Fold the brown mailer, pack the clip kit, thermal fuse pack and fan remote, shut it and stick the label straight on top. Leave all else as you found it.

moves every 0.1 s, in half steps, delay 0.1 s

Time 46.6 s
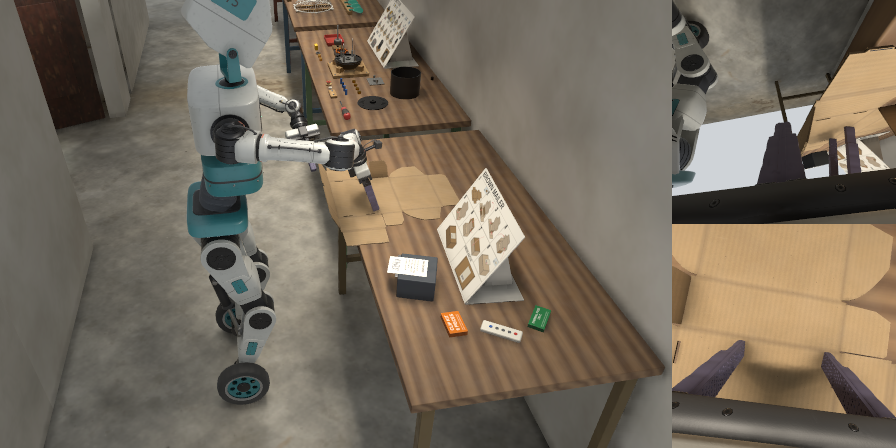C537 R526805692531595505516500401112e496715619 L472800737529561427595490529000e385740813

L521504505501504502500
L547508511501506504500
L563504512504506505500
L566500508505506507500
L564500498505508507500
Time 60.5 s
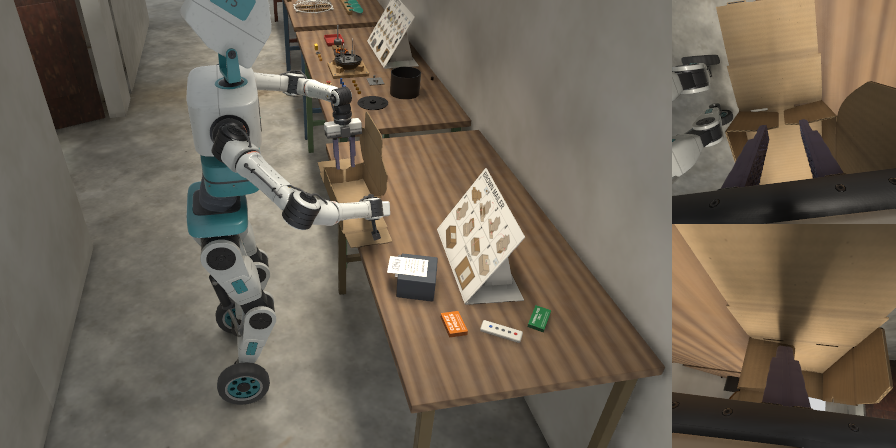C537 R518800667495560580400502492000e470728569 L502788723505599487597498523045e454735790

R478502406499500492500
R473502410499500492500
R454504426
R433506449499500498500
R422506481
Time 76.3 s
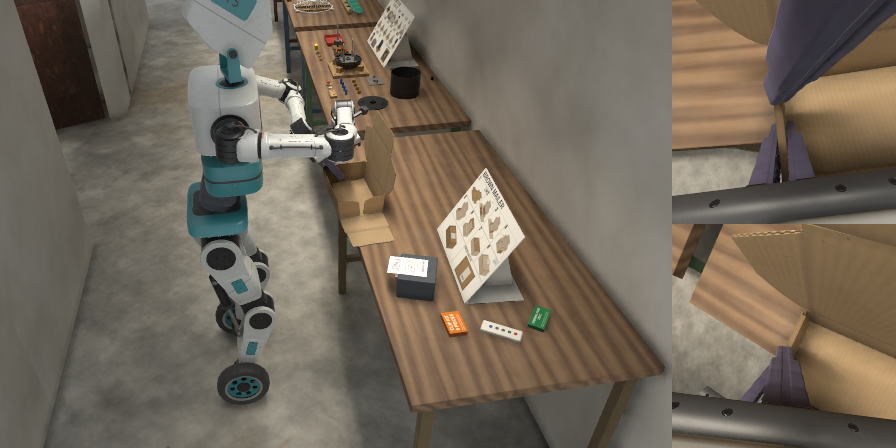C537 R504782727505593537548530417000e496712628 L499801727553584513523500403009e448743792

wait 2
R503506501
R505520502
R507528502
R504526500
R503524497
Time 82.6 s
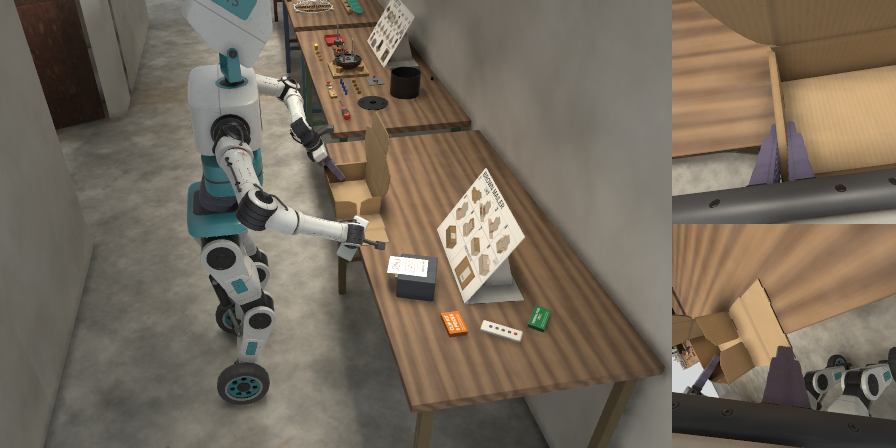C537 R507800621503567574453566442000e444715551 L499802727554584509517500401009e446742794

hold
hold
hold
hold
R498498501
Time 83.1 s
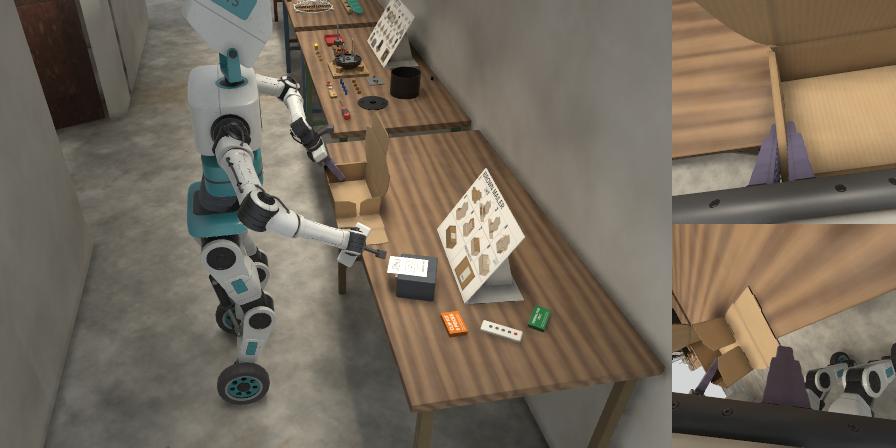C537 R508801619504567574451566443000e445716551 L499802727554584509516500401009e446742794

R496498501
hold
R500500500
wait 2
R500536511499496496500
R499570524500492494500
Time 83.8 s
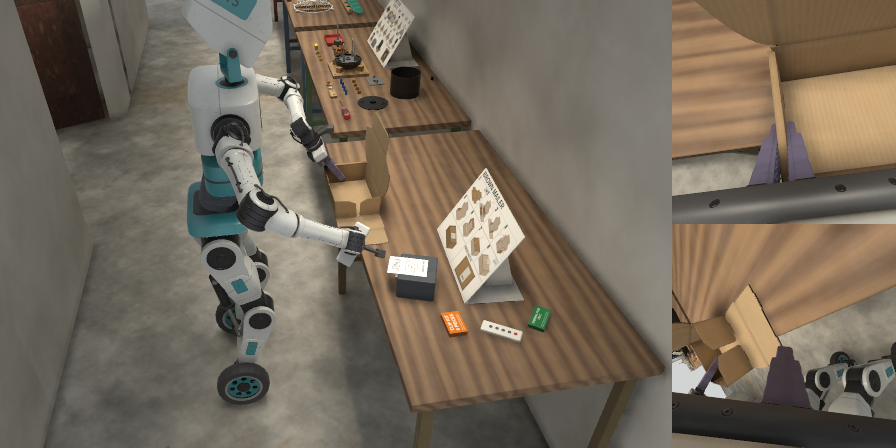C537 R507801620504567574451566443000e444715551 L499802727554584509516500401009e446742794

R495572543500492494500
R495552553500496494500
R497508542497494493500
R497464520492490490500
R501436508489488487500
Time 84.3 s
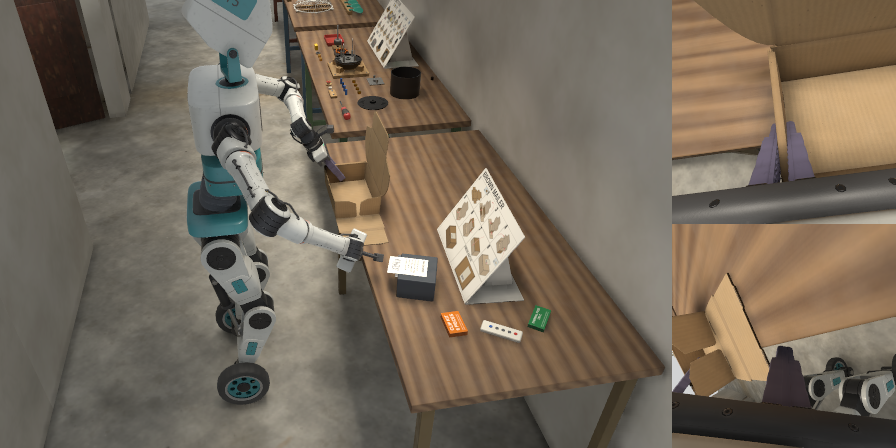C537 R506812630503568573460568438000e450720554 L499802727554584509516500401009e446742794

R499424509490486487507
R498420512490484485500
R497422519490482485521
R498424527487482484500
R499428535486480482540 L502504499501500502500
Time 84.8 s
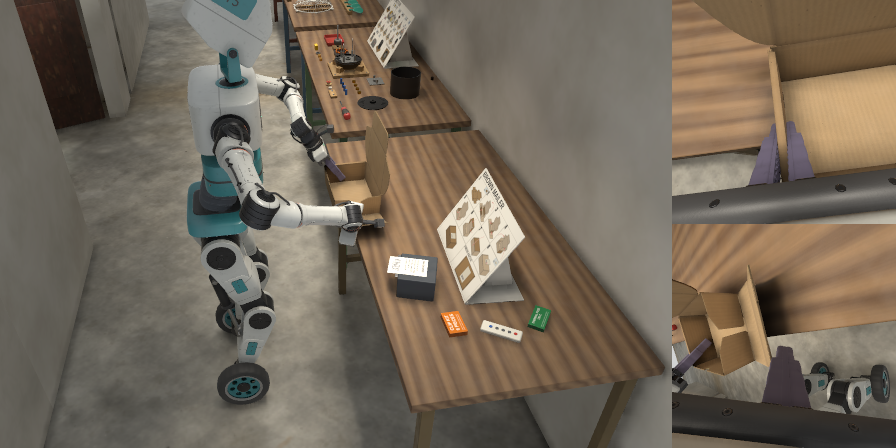C537 R506794633503574567478566428000e445714551 L499802727554583509516500401009e446742794

R498436544486478480540
R498444555486478480540
R497452563483484483540e545492517 L500504500
R497462568480490487540e563488529
R498474572474492489540
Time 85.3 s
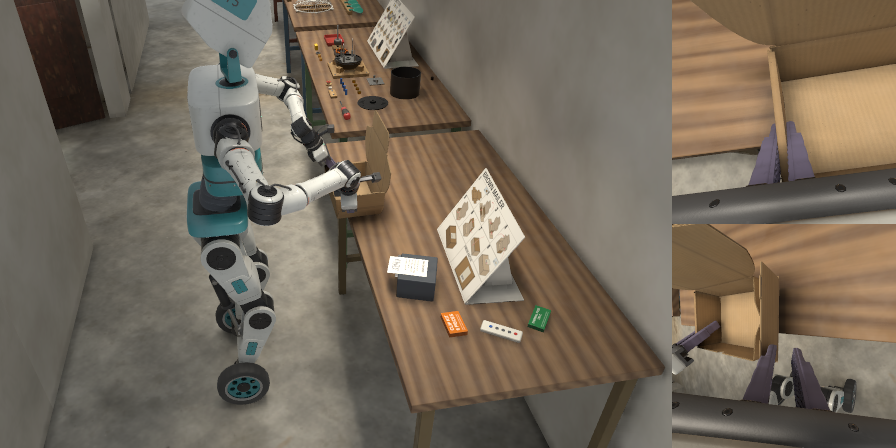C537 R505777646506583555503555417034e451712553 L500802727554584509517499401009e446742794

R499488574470494488540
R503502572466496485500
R506516569462496485500
R509530561462496485500
R511542549466496483500
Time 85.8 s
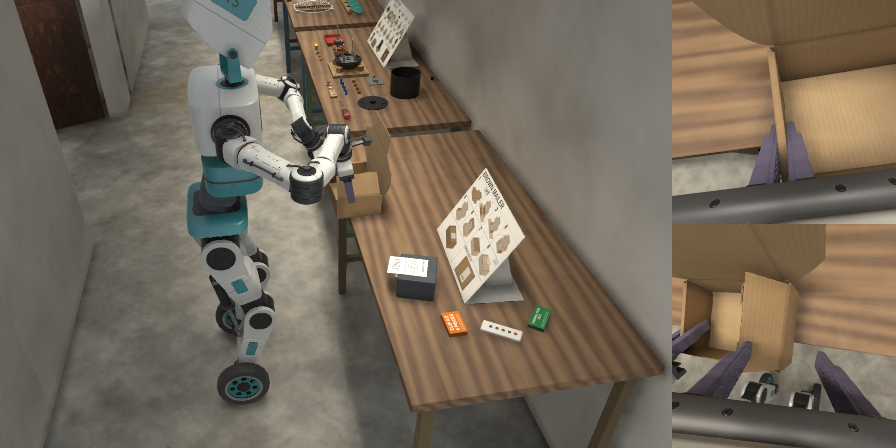C537 R505775665515595528514526404092e478709574 L500802727554584509517500401009e446742794

R509550533476498482500
R507556519485502478500
R508556503493502477500
R508554493497502475500e505522513
R509548484499500477500e497526499
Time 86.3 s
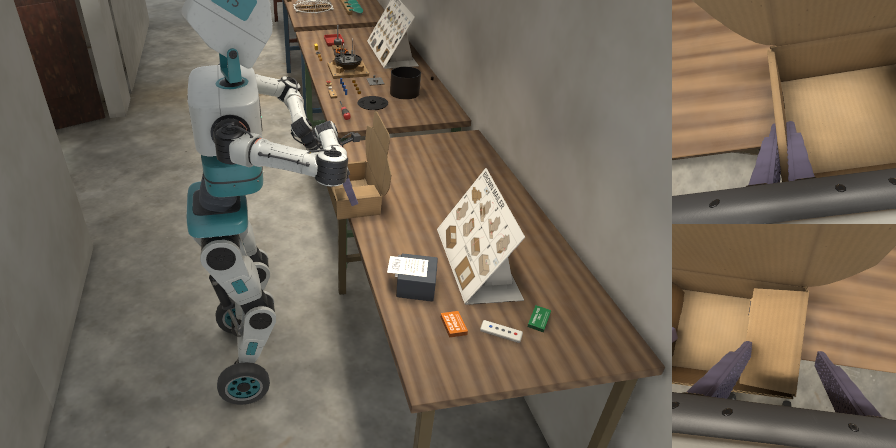C537 R508790673535593507517501401092e491713595 L500802727554584510517500401009e446742794

R509544479501500476485e493532488
R510542481504500477500
R511536489503500481460
R509522496501500491460
R506506498499500496460
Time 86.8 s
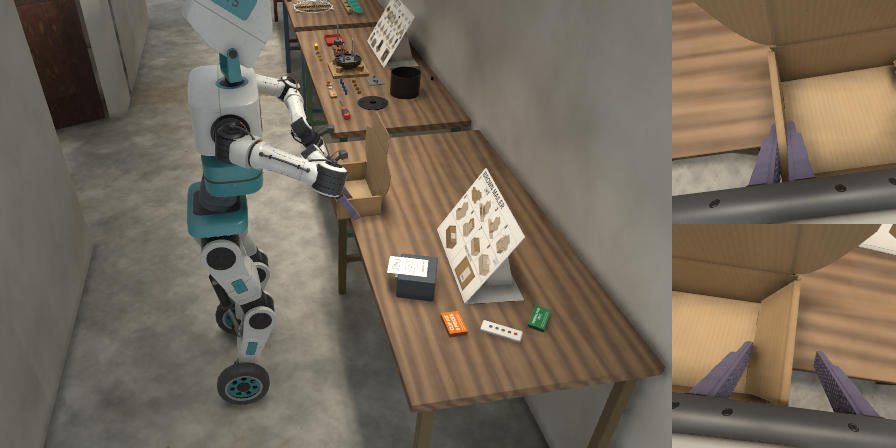C537 R510800669553585509517500401078e489720593 L500802727554584509517500401009e446742794

R502500499499500498460
R500500500500500500460
R501500497498500501460
hold
hold
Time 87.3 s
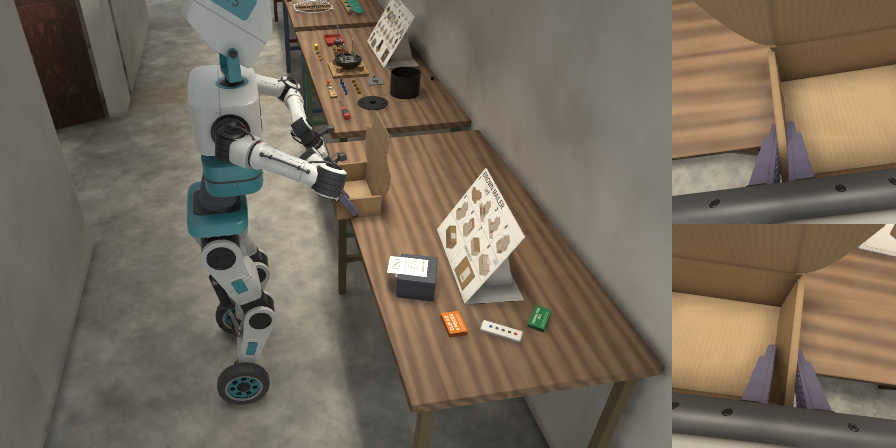C537 R510800669554584510517501401017e489721592 L500802726554584509517500401009e446742793

hold
hold
R525498509 L524500506500500500500
R549496515500500500500 L548496513
R560496517 L562496514
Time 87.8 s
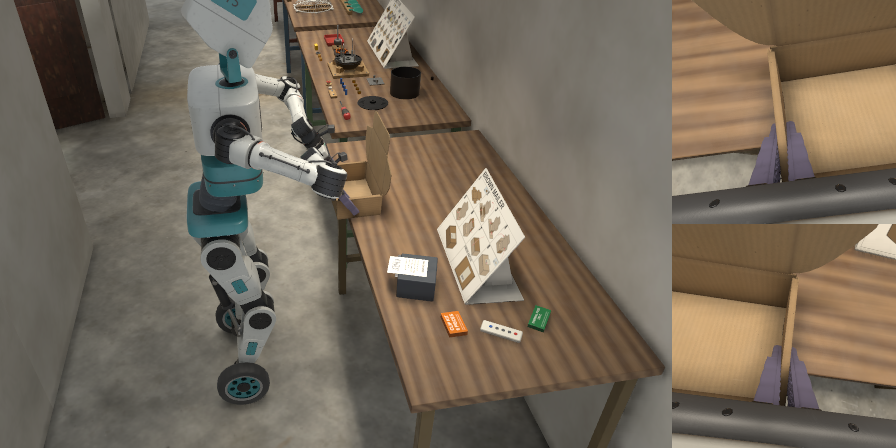C537 R514800670554584509517500401009e489720594 L503802728554584510517500401009e447740794

R560496515 L560496515
R558500516 L557500514
R553506515 L555506513
R533504508 L533504508
hold
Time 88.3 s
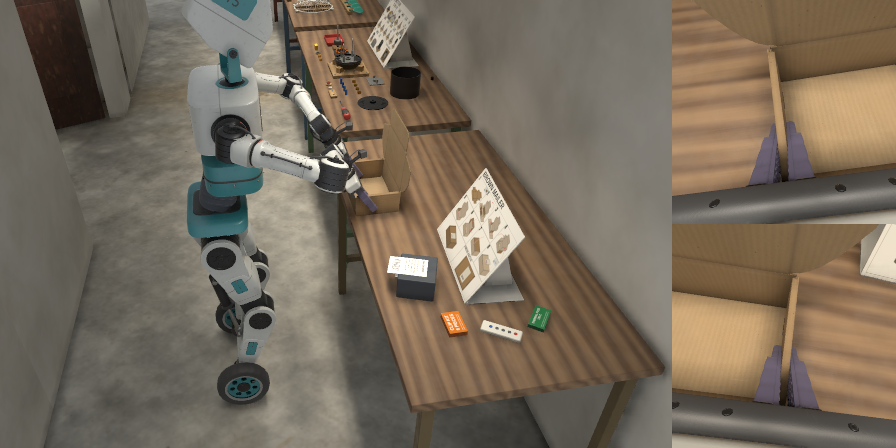C537 R528800673554584509517500401009e491718597 L518802732554584510517500401009e449738793

L500504500
hold
R500502500500500500507 L500504500500498500517
hold
hold
hold
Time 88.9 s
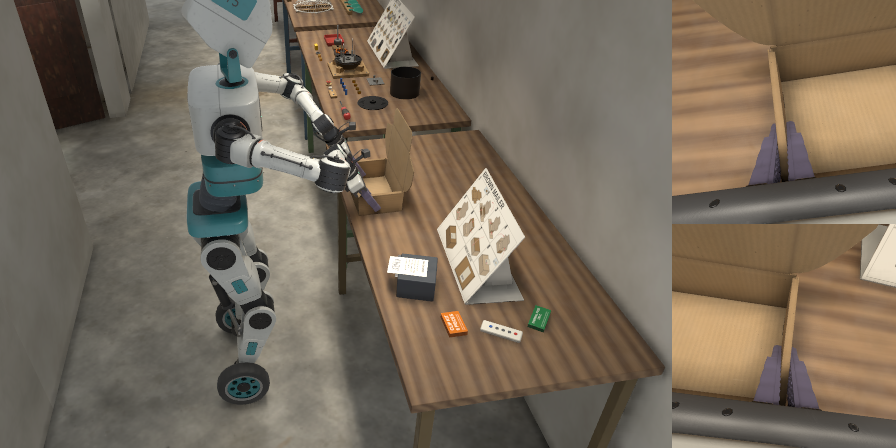C537 R529800674554584509517500401009e491718597 L519802732554584510517500401009e450738793

hold
hold
L496494500
R500506500 L479464495
R500512500 L463432493
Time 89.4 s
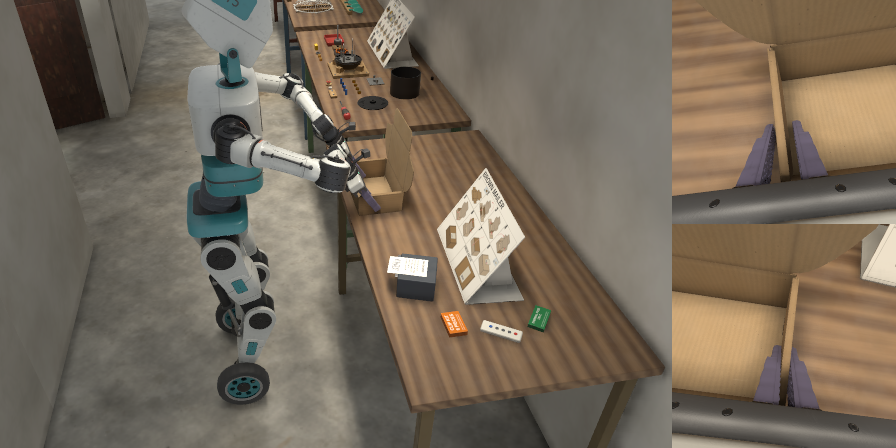C537 R529800674554584509517500401009e491718597 L518801732554584510518500402026e450738793

L457420489
R500514500500500500507 L466424479499502503497
L505442448489510511500e528482478
L545464413480520521500
L565478397477524524500
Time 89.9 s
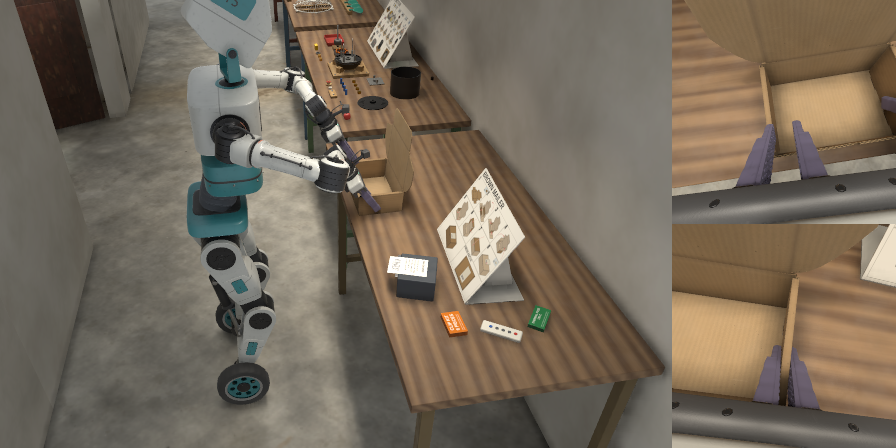C537 R530801674554583509517500401010e491719597 L515782720547588499510494401026e456731790

L566480394476524522500
L561486394478522520497
L555492394481520516500
L545500396484518515497
L536506400488514513500
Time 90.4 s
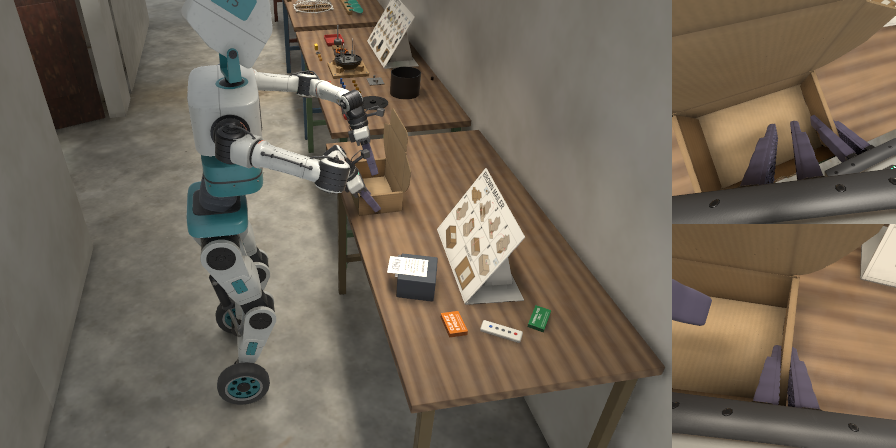C537 R530801674554583509517500401009e491719597 L530778691527593475494476403017e469728768

L529516409491512510497
L521522427494510507500
L512518459496506501497
hold
L503502501500500500497
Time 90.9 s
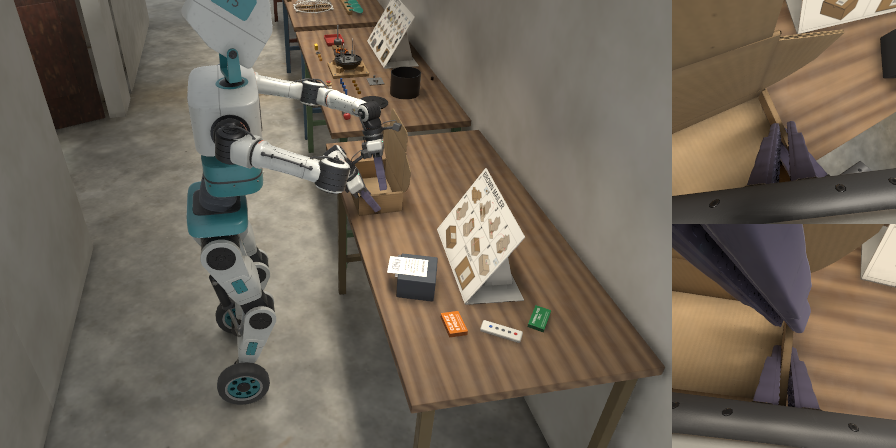C537 R530801674554583509517500401009e491719597 L534782675519593469488471405011e473728753

hold
L502502499500500500497
hold
hold
hold
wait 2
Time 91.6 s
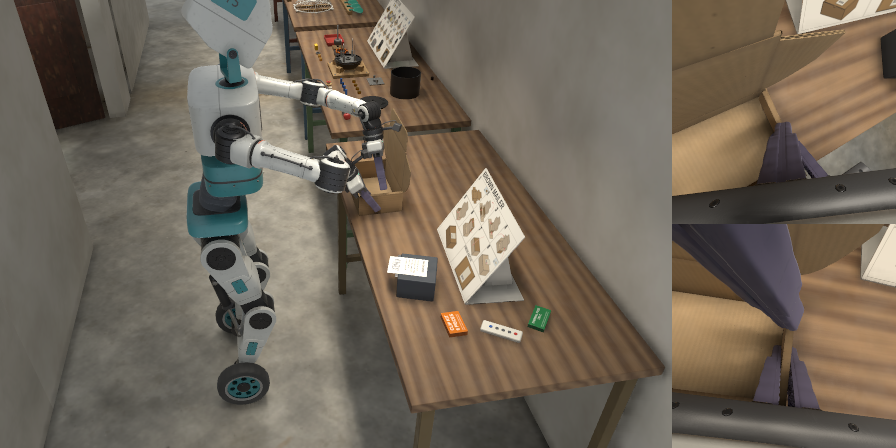C537 R530801674554583509517500401009e491719597 L534782676519593469488471405000e473728753

L503514501e497514497
L504526500
L504528500
L503524503
L502528506
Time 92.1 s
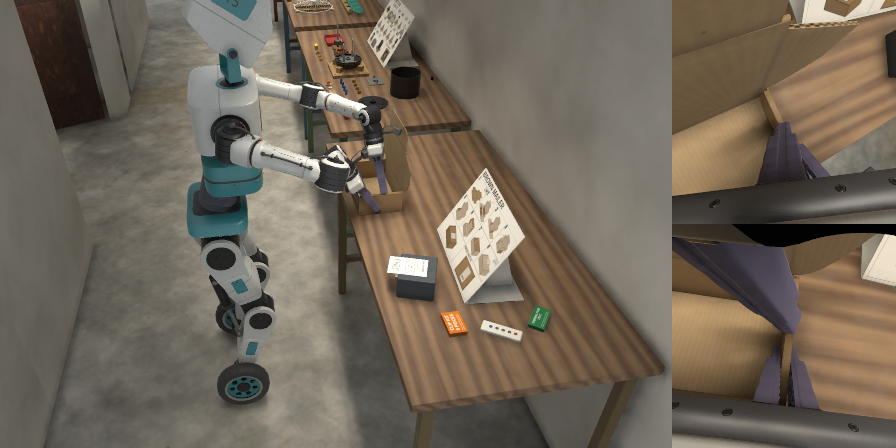C537 R530801674554583509517500401009e491719597 L535785676519593468488470405000e472730752

R498510501 L502536506
L501544508
L501550508
L501552508
hold
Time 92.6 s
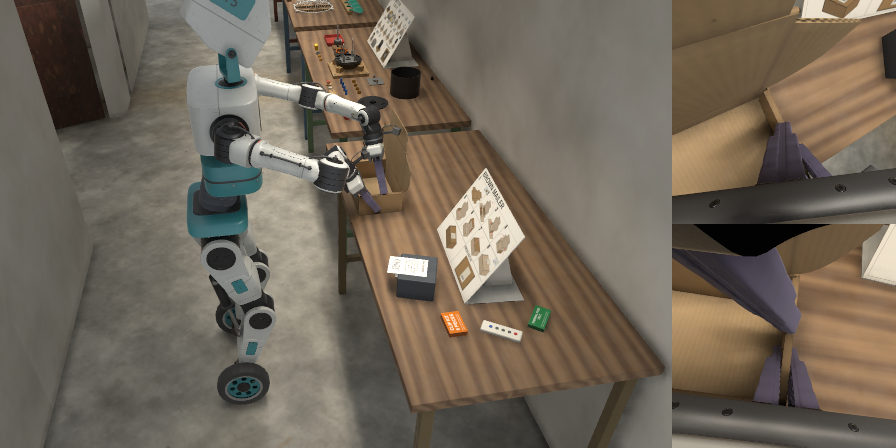C537 R530801674554583509517500401009e491719597 L535786676520592466487468406000e471731753

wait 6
L501556508
L501558508
hold
hold
R498506501500500500510 L501540508
R498506501500500500517 L501520508
L501502508
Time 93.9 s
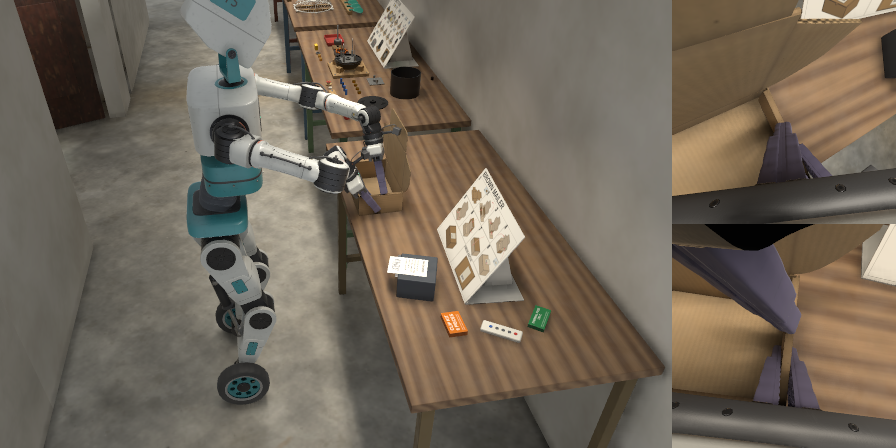C537 R529801674554583510517500401010e491719597 L535786676519592466487468406000e471731753

R503502501 L500482511504498500500
L489460539502492499500
R500496500 L477450572503484501500
R493484498 L471466602501474504500
R483468496 L467482614500466506500e465506596
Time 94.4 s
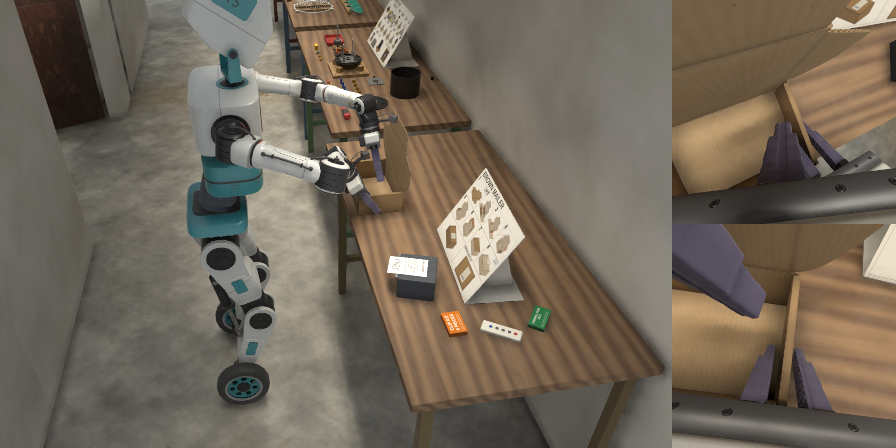C537 R529801674554583509517500401026e491719597 L531777690522593471500471404000e469728767

R472442494501500502500 L467490618500462506500
R465420492500502506500 L468490620502460506500
R473410487505508517500 L466490621503460507500
R484414487509512529500 L469490611503462507500
R493446492507508523500 L480496570502478506500
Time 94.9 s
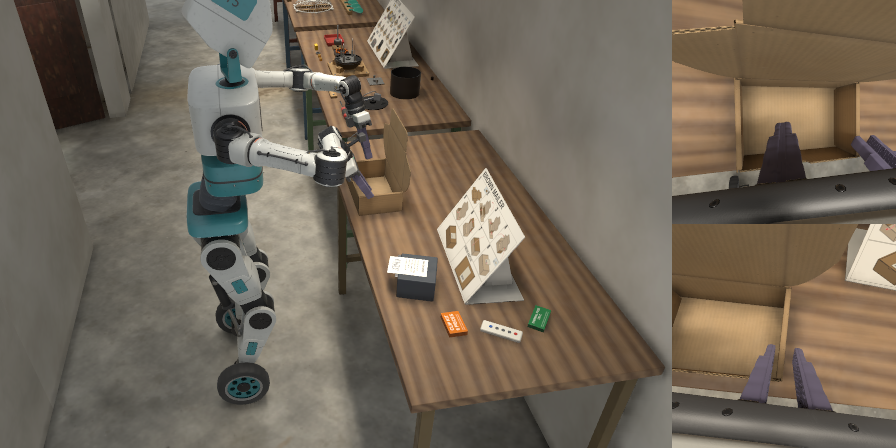C537 R522782671547588510513504401026e490710592 L523774720526595480532472410000e459728786

L492500524
L499502503501498502500
hold
R500500500 L500500500500500500500
L496500506500502500500
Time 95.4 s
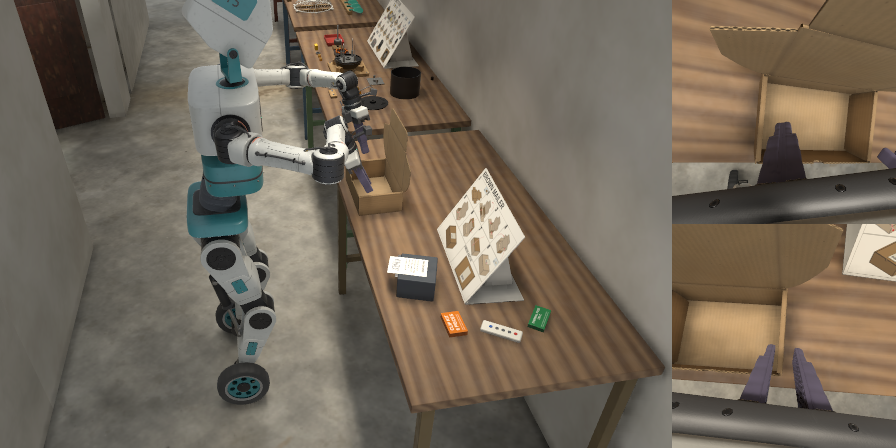C537 R521777671541591511510507401026e488706589 L521774725525595482539473412000e455727792

L472496539507506502500
L444492576514512503500
L431488592517516504500
L431490592517516506500
L433490591517516506500
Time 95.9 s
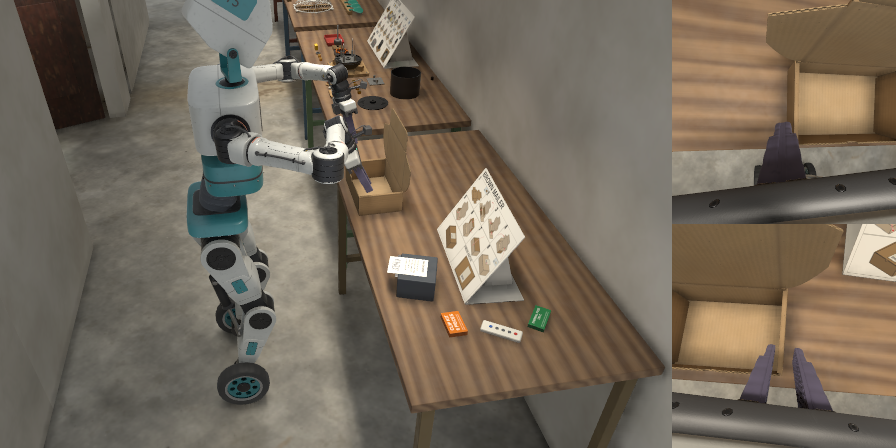C537 R521777671541591511510507401026e488706589 L507772744522597491529485406000e443724804

L431490592517516506500
L432490594519516505500
L435490586517514506500
L460494552510508505500
L488498518
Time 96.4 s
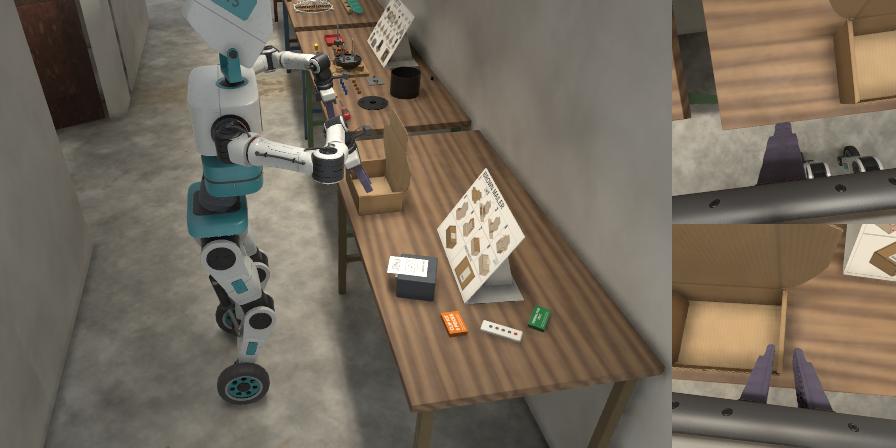C537 R521777671541591511510507401026e488706589 L491769765518598502518499402000e427719814

hold
hold
hold
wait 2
L499498498
hold
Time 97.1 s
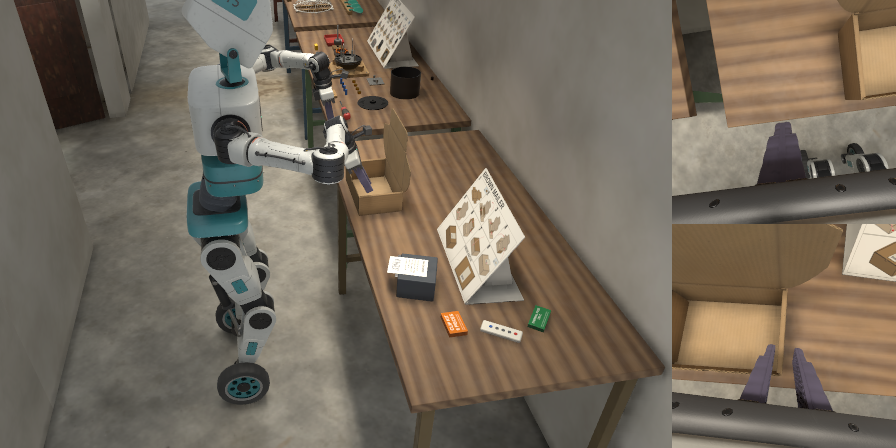C537 R521777671541591511510507401026e488706589 L490769766517599503517500402000e426718814

L500500500
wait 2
B497500496
B488500484
B476501467
R496498495 L497498497 B465502452
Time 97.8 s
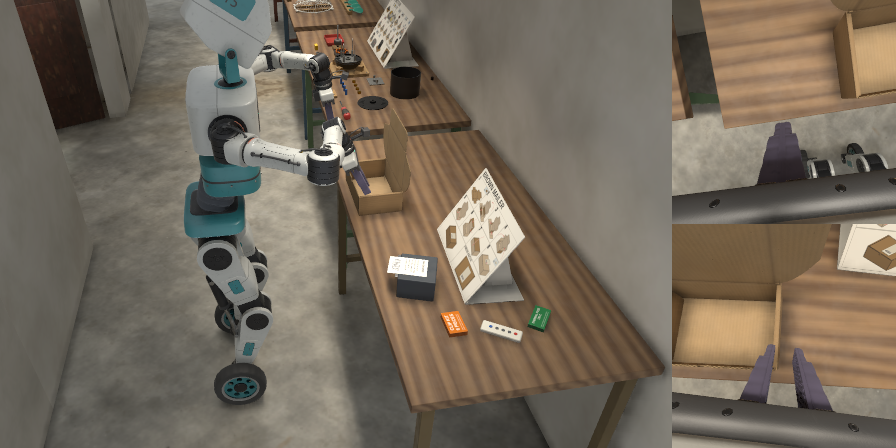C537 R516778664541591509505507400026e479706584 L490769760517599502512500401000e427718812

L499498496 B457502441
B453502436
R499500498500502500500 B453503436
R500500500 B457503441
R501500502500500500500 B464502450
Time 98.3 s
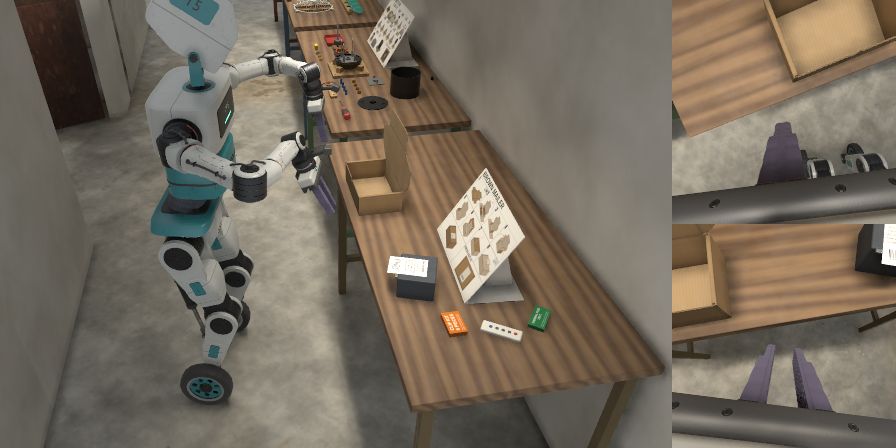C537 R483777635542591499481507402026e429706566 L481769735517599498489500401000e433719800

B475501464
R503502501 B487500481
L503502501 B500500490
R503502503 L501502504 B514500483
L502502499 B527499467
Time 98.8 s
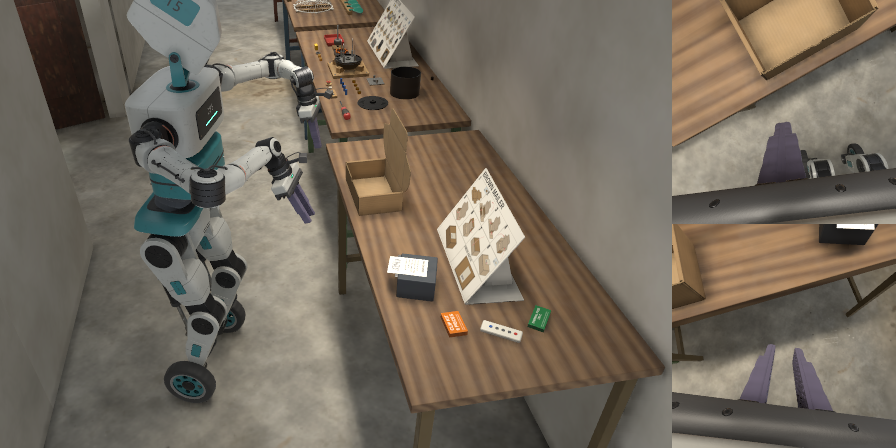C537 R473777626542590495474507404026e413706562 L478769726517598497481500402000e435718795

B537498451
R502504495 B543498441
L501500497 B545498438
B543498441
B536498450
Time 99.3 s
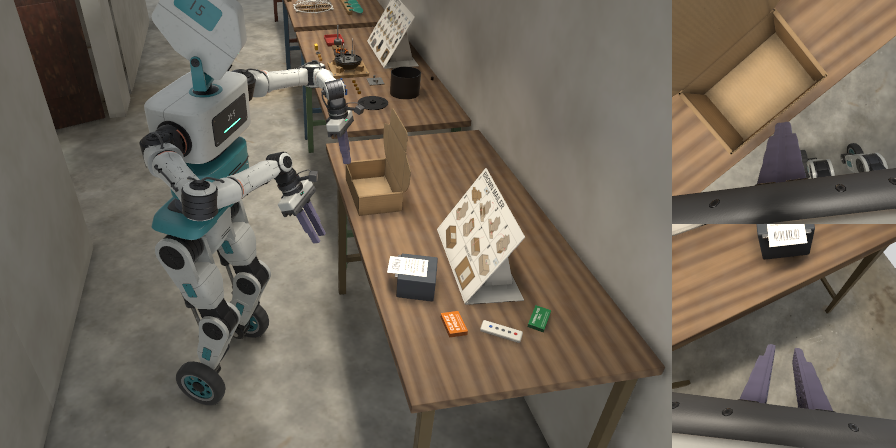C537 R482778595540591486453507412026e408706546 L509769691515599493459500409000e483719768

B525498465
L497498503 B512499483
R499496503 L498498505
R500496504 B499500500
L499500503 B501500498
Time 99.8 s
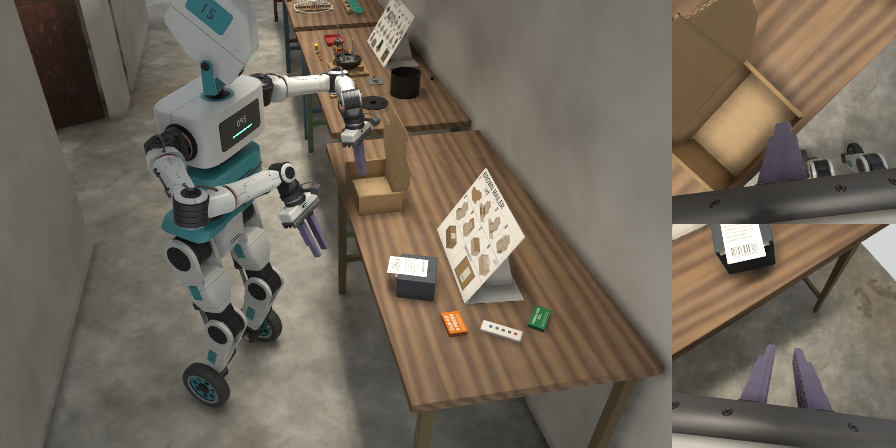C537 R482778586539591484447507415026e406706541 L516769680515599492453500411000e495718758

B503500496
B505500494
B506500493
B507500492
B507500491
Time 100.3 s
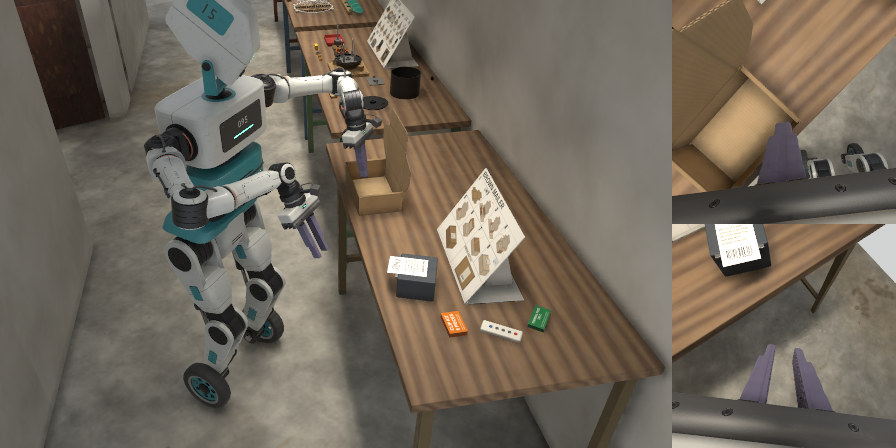C537 R482777583539591483445507417026e406706541 L518769677515599492452500412000e498718755

B508500489
B508500488
B509500488
B509500488
B510500487
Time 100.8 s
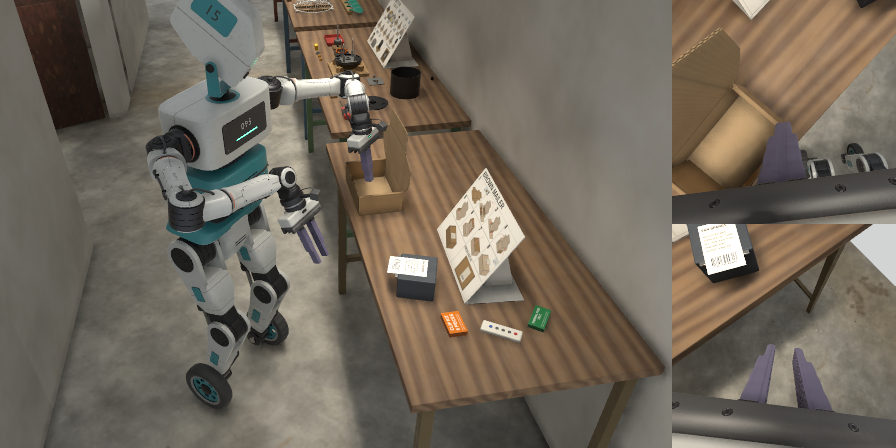C537 R483777576538591481441507419026e404706537 L522769668514599491448500415000e507718747

B510500486
B510500486
B510500486
B511500486
B511500486
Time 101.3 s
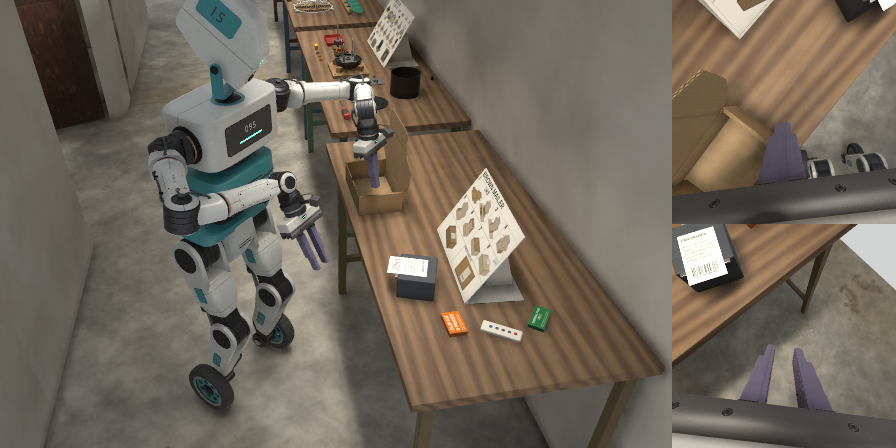C537 R482777569537591479438507422026e402706535 L526769659514599490443500418000e514718740

B510500486
B510500486
B510500487
B509500488
B508499488
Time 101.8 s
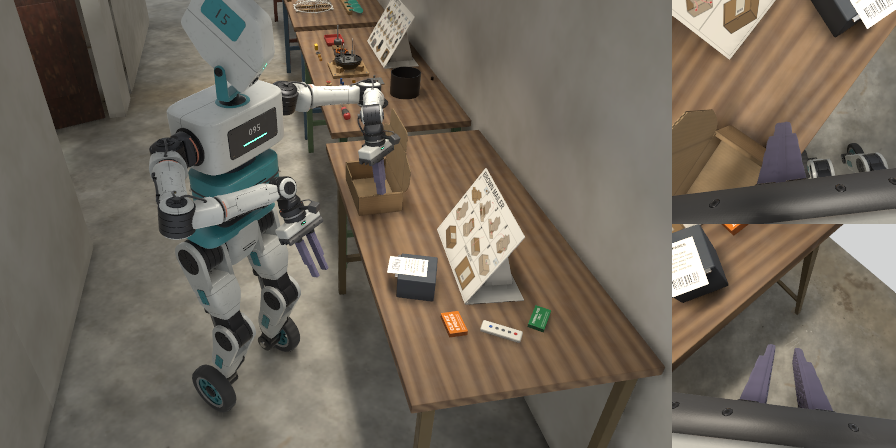C537 R482778561535591477433507426026e399706531 L531769648513599489439500421000e524718729

B508499489
B507500490
B506500491
B506500492
B505500494
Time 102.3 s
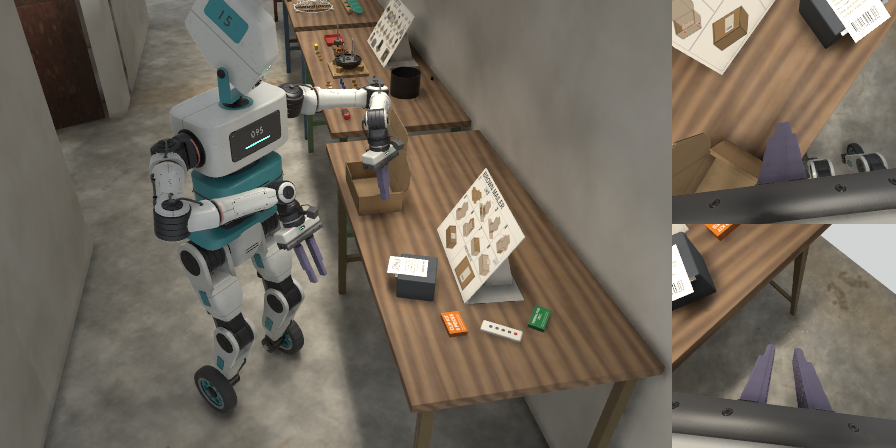C537 R481777556535591476431507428026e397706529 L533769642513599489436500423000e528718723

B504500495
B503500496
hold
hold
hold
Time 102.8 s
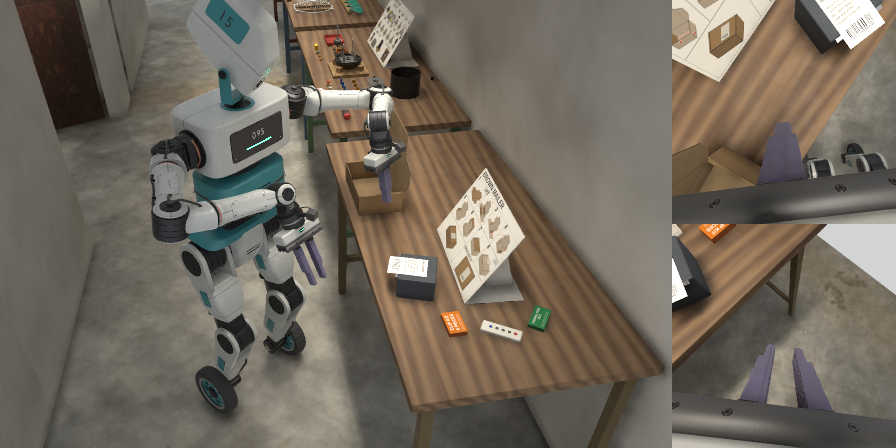C537 R481778554534591475430507429026e397706528 L534769639513599489435500424000e531718719

B501500499
hold
B501500498
B501500498
B502500497
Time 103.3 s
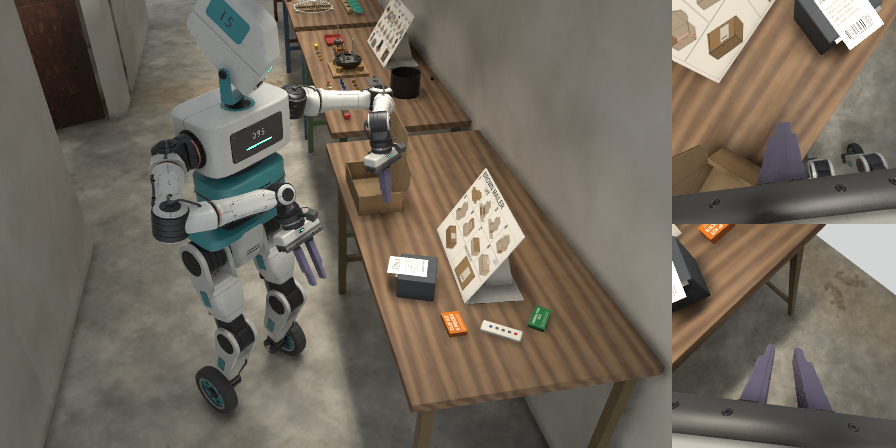C537 R481777554534591475429507430026e397706528 L534769638513599489435500424000e531718719

B503500497
B503500496
B503500496
B503500496
B503500496
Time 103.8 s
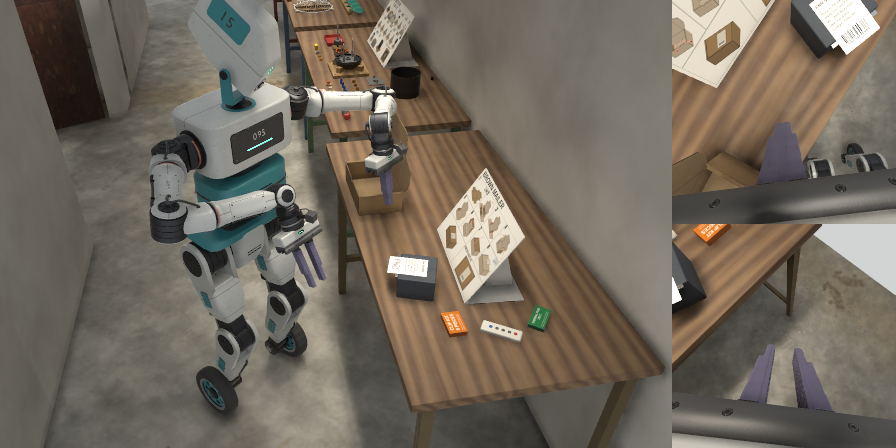C537 R480777551534591475428507431026e396706527 L535769635513599488434500425000e533718716

B504500495
B504500494
B504500494
B504500494
B505500494
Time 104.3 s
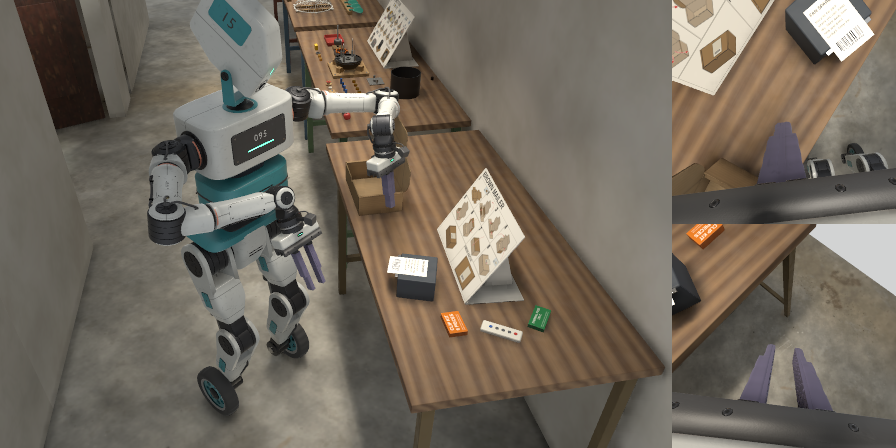C537 R480777549533591474427507432026e395706526 L536769631512599488432500427000e536718713

B505500494
B505500493
B505500493
B505500493
B505500493
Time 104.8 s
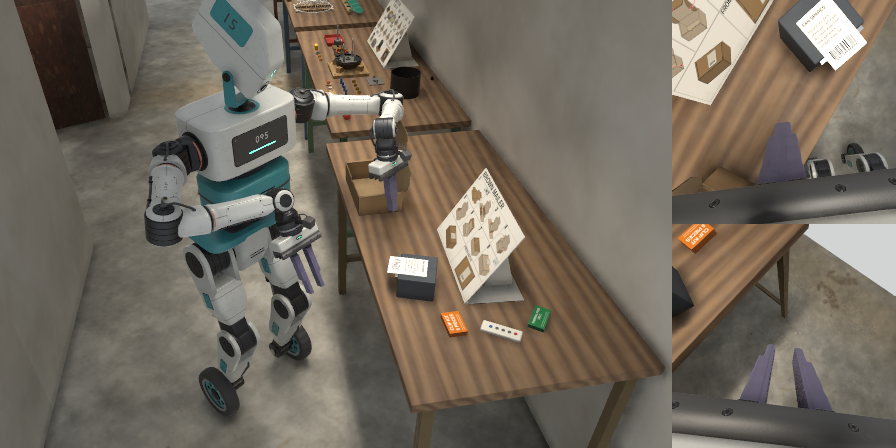C537 R479777545533591473425507434026e394706525 L538769626512599488430500428000e539718707

B505500493
B506500493
B506500492
B505500492
B505500493
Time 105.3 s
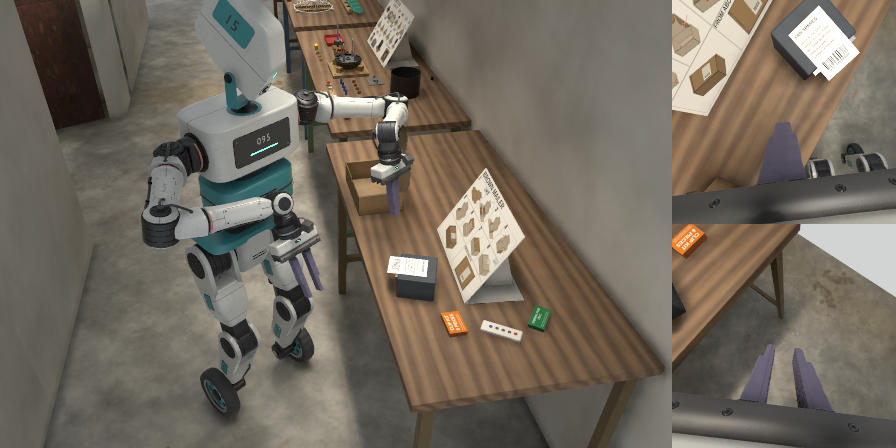C537 R478778541532591472423507436026e392706523 L539769620512599488428500430000e543718702

B505500493
B505500493
B505500493
B505500494
B505500494
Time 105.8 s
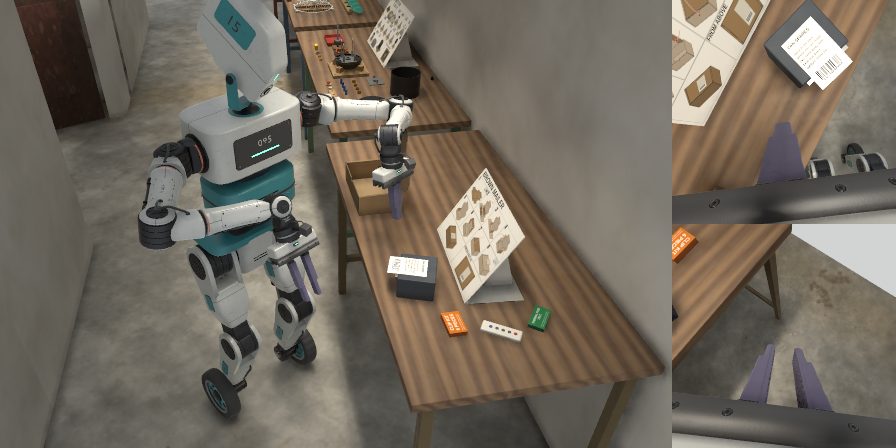C537 R477777538531591471422507438026e391706522 L540769615511599487426500432000e546718696

B505500494
B504500494
B504500494
B504500495
B504500495
